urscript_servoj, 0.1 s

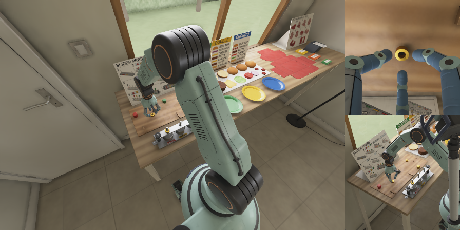R joints -7 34 98 -1 42 -50, 505 63 50, 0 0 -100, 53 85 0, 37, tips 0 -27 147, 23 13 147, -23 13 147. Torso joints 289. Base. Head -30 55. Camera 34 174 670, 50 -29 -82, -50 -87 0
servoj([-0.1214, 0.5899, 1.7023, -0.0257, 0.7317, -0.8727])
rq_move(188)
set_thumb([0.000, -0.027, 0.147])
set_index([0.023, 0.013, 0.147])
set_middle([-0.023, 0.013, 0.147])
set_torso([0.289])
set_base([0.000, 0.000, 0.0000])
set_head([-0.5243, 0.9547])

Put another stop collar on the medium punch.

servoj([-0.1209, 0.6268, 1.7070, -0.0268, 0.6888, -0.8715])
rq_move(187)
set_middle([-0.024, 0.013, 0.147])
set_base([0.000, 0.000, -0.0001])
